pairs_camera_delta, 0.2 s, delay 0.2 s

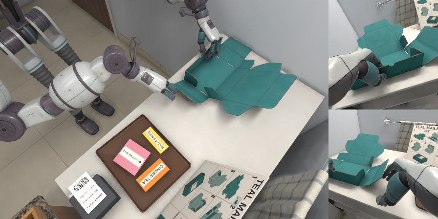R 4 -97 881, 34 12 93, 73 59 -35, 66, tips 21 15 153, 30 101 154, 6 101 155. L 196 -269 1008, -9 66 75, -78 -52 36, 0, tips 22 -58 150, 29 -73 154, 6 -76 152. Base. Camera 820, 0 -45 -89

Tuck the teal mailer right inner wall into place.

R: position x=+34 y=-44 z=-22 rotation rx=-5.2 ry=+0.1 rz=+0.0 grip=+1 thumb thumb_x=+0 thumb_y=+0 thumb_z=+0 index index_x=+0 index_y=+1 index_z=+1 middle middle_x=+0 middle_y=-1 middle_z=+0 | L: position x=+3 y=+8 z=+9 rotation rx=+0.6 ry=-0.5 rz=+0.3 thumb thumb_x=+4 thumb_y=-26 thumb_z=-13 index index_x=+0 index_y=+22 index_z=-9 middle middle_x=+1 middle_y=+7 middle_z=-2 | base forward=+0 left=+0 turn_left=+0.0
